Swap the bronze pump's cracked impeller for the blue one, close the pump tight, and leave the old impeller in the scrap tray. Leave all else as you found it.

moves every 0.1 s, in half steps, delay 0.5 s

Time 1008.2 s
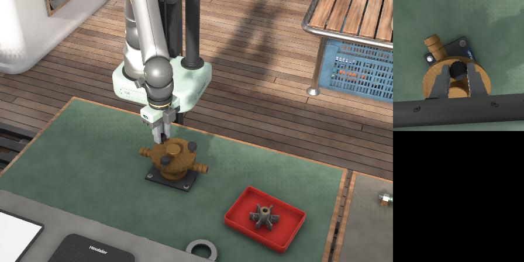C541 R476745518500600500574500568025e456639593

R501500503500606500500
R502500501500608500500
R502500501500608500500
R502500501500608500500e526502504
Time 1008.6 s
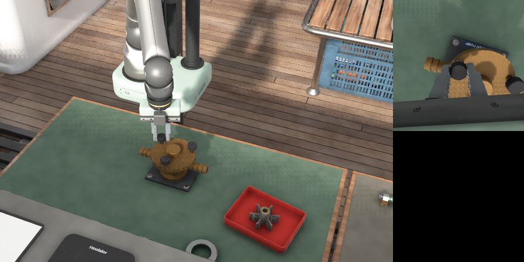C541 R476746518500600500600500491025e460639594

R502500501501608498500
R502500501501608498500
R502500501500608500500
R502500501500608500500
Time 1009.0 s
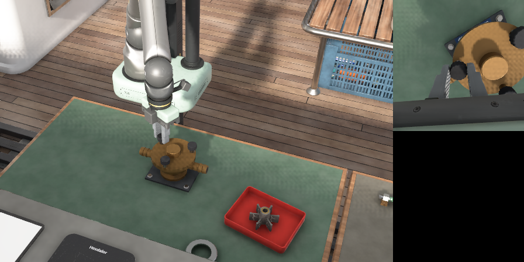C541 R475746518500600500561500420025e464639595

R502500501500608500500
R503500499500606500500
R503500499500596500500
R501500498500584500500
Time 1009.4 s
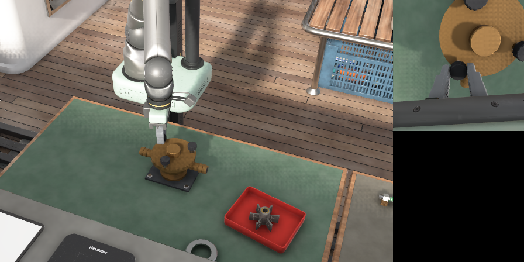C541 R475746519500600500482500402025e469640596

R501500498500564500500
R500500500500542500500e520506503
R501500503500522500500
hold
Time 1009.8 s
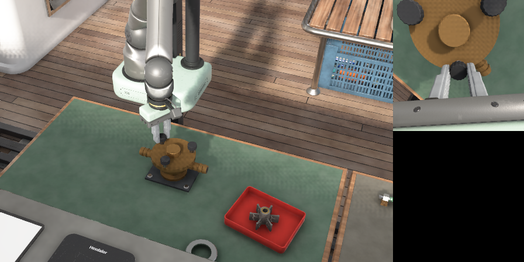C541 R476746519500600500416500446025e473641596

hold
R501500503500502500513
hold
R500500500
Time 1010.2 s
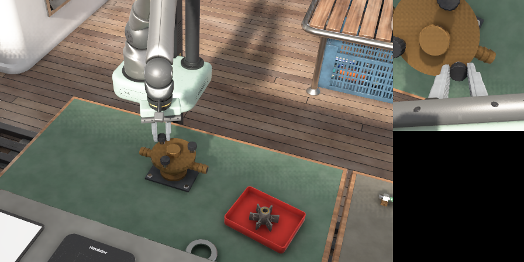C541 R476746518500600500401500490025e477642597

hold
R500498500
R500478500498496499500e502494513
R499458497491492499540e499486528
